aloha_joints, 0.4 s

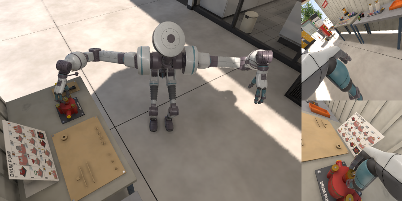R joints -33 59 94 110 80 -75 9, 409 -793 129, 5 -3 -100, 92 -38 5, 35, tips 21 28 153, 30 83 155, 6 84 155. L joints 7 78 72 118 88 -97 17, 508 568 259, 0 0 -100, -100 0 0, 119, tips 21 14 152, 30 -130 154, 6 -130 154. Torso joints 273. Base. Camera 1401 -153 1230, -66 1 -75, 2 100 0
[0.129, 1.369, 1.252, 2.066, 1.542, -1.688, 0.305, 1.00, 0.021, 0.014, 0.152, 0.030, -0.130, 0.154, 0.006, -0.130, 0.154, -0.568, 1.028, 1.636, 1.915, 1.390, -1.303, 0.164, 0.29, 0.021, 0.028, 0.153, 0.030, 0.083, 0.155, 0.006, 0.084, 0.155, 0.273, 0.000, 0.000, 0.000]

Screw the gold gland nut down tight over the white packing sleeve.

[0.130, 1.369, 1.253, 2.066, 1.542, -1.689, 0.304, 1.00, 0.021, 0.014, 0.152, 0.030, -0.130, 0.154, 0.006, -0.130, 0.154, -0.579, 1.025, 1.638, 1.919, 1.393, -1.294, 0.166, 0.17, 0.023, 0.043, 0.150, 0.030, 0.073, 0.152, 0.006, 0.079, 0.153, 0.272, 0.000, 0.000, 0.000]
